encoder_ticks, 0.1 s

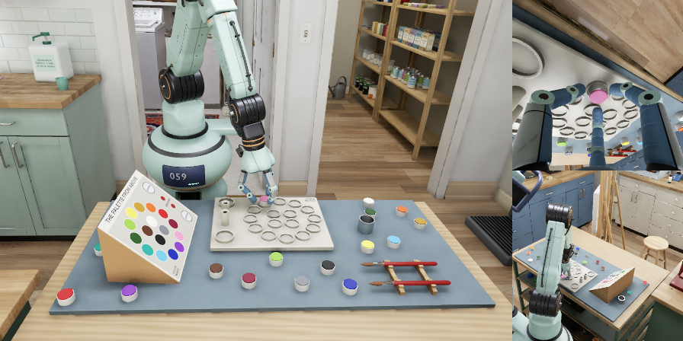R joints -32 22 126 13 17 -70, 332 257 55, 7 20 -98, 0 98 20, 42, tips 0 -29 146, 25 14 146, -25 14 147. Torso joints 285. Base. Camera 1221 167 591, -89 7 -45, 6 100 3
1683,2296,3483,2194,2237,1249,42,0,-29,146,25,14,146,-25,14,147,285,0,0,2048

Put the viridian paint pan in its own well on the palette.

1702,2246,3483,2161,2289,1270,44,0,-30,146,26,15,146,-26,15,147,285,0,0,2048
